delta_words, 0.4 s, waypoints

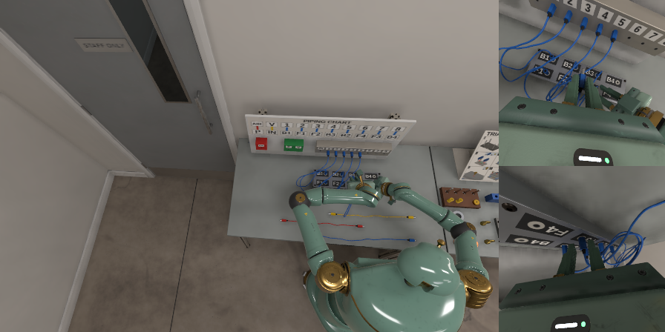R 479 1466 514, -59 68 43, -58 0 -81, 23. L 400 1341 500, -2 74 67, 100 0 4, 13. Base. Camera 1520, -8 91 40, 100 8 0

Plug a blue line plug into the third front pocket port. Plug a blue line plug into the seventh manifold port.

R right 50 up 55 near 50 tipnear 3 ccw 2 tipright 7 L right 17 down 2 away 6 cw 1 close 13 B500500500
